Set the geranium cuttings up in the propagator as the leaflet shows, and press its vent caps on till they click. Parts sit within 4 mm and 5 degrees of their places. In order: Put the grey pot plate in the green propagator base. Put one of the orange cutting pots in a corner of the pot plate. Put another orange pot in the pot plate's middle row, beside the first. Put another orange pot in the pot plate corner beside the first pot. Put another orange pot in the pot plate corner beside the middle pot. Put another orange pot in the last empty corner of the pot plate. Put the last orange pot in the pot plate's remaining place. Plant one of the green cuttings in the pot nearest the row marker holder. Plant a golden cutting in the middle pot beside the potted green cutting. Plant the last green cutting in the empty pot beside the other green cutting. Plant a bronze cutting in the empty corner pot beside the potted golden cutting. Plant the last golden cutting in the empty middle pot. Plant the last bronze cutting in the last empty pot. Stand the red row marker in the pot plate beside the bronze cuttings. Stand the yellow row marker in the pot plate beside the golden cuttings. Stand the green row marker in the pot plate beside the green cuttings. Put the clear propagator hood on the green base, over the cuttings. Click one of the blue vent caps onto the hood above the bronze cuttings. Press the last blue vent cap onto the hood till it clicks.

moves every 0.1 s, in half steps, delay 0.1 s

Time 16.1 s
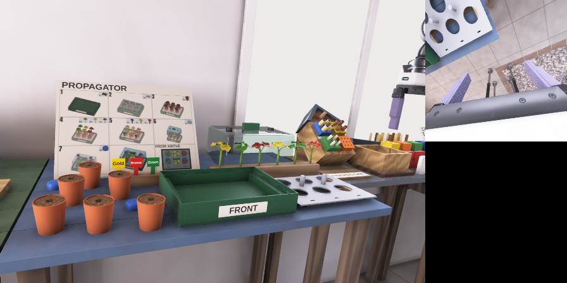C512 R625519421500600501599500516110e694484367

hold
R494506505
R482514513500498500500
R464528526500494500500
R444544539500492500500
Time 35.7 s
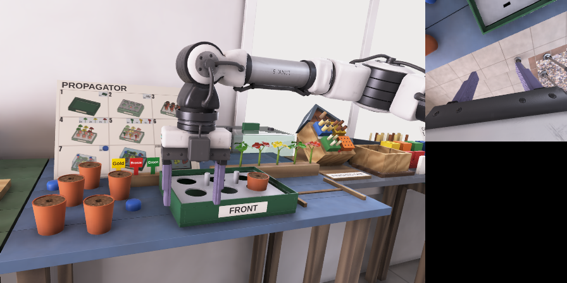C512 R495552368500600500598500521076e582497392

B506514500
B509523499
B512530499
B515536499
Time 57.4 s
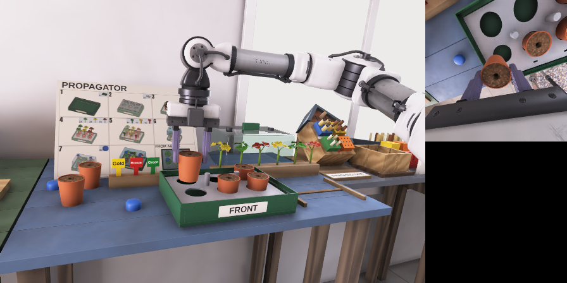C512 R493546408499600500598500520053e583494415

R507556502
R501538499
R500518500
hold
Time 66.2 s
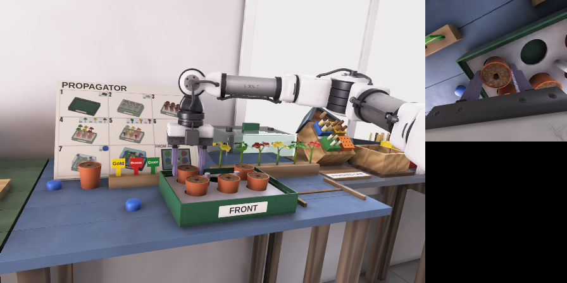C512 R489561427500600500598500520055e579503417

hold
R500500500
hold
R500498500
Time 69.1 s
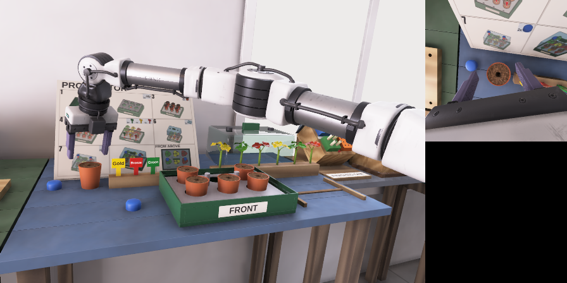C512 R423552432477594526575500567076e523505394

R506536495
R504540496
R503538497
R503530500500500500460
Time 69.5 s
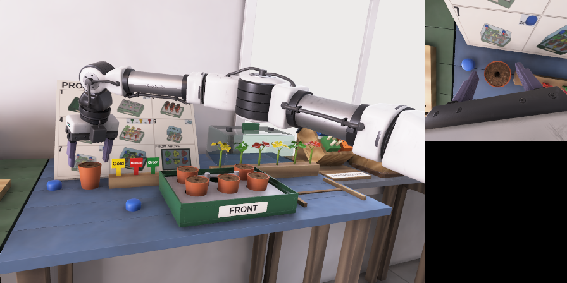C512 R423558432477594526575500567076e525507396

R500520500500500500460
R500508500500500500460
hold
R500500500500500500460
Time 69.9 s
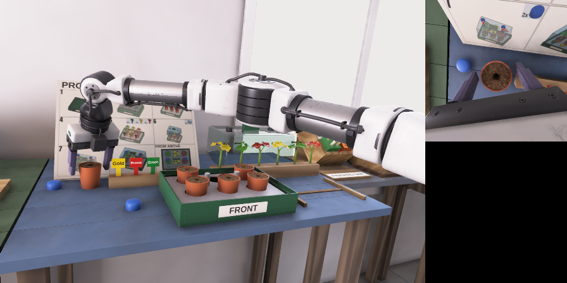C512 R424563432477594526575500567073e525509397

R500500500500500500460
R500500500500500500490
R500500500500500500490
R500500500500500500490
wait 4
R500484500
R501464501
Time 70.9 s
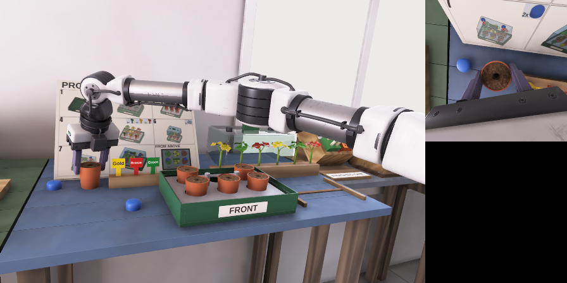C512 R424563432477594526575500567054e525509397

R506432500
R514408501
R532396503
R552400505
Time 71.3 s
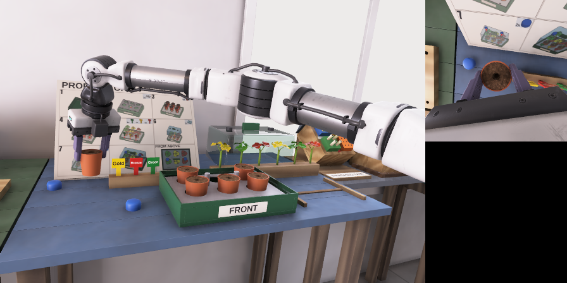C512 R425551432477594526575500567054e526504397

R576418507
R592436507
R606462508
R613482507
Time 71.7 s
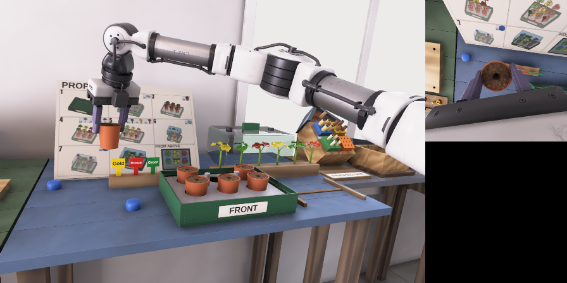C512 R439534433477594526575500567054e540493404

R616498507
R617506506
R617512506
R619514507
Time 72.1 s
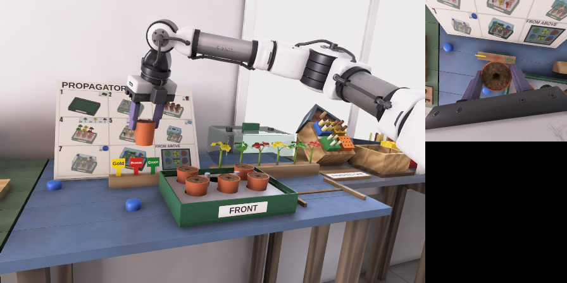C512 R461532434477594526575499567054e564489411

R616512507499500501500
R616512507
R616516507
R613526507
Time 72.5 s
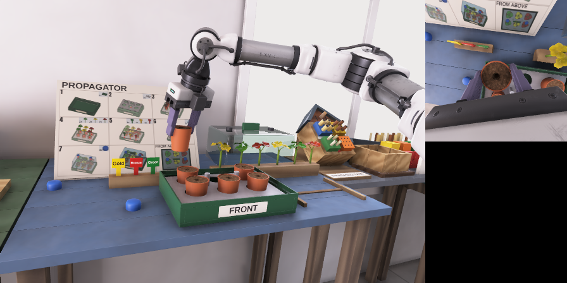C512 R484535435477594526574500567054e588489413

R596550506
R575572503
R547584501
R521580500
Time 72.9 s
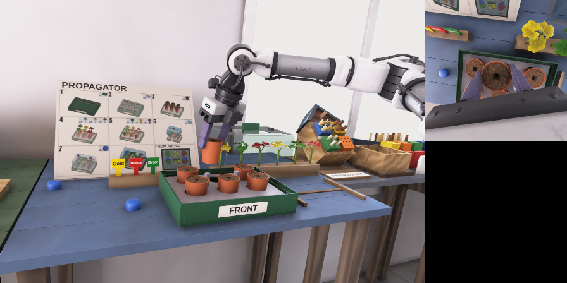C512 R504544436477594526574500567054e607494411

R506562498
R501542499
R500518500
R500506500
